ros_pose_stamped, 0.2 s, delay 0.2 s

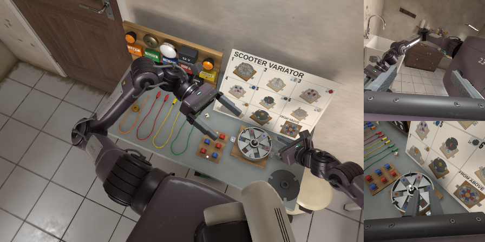R 501 -84 146, 37 63 -68, 87 -50 0, 17. L 333 97 438, -21 -98 -7, -93 18 31, 110. Base. Camera 28 48 1093, 35 22 -91, 50 -86 -1
right_pose: {position: {x: 0.5007, y: -0.0842, z: 0.1456}, orientation: {x: -0.794, y: -0.459, z: -0.346, w: 0.199}}
right_gripper: {position: 0.0174}
left_pose: {position: {x: 0.3331, y: 0.0973, z: 0.4379}, orientation: {x: 0.545, y: -0.489, z: 0.340, w: 0.590}}
left_gripper: {position: 0.1100}
base: {forward: 0.0000, left: 0.0000, turn_left: 0.000}

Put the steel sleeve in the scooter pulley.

right_pose: {position: {x: 0.5021, y: -0.1010, z: 0.1341}, orientation: {x: -0.794, y: -0.459, z: -0.346, w: 0.199}}
left_pose: {position: {x: 0.3335, y: 0.0980, z: 0.4377}, orientation: {x: 0.544, y: -0.489, z: 0.340, w: 0.590}}
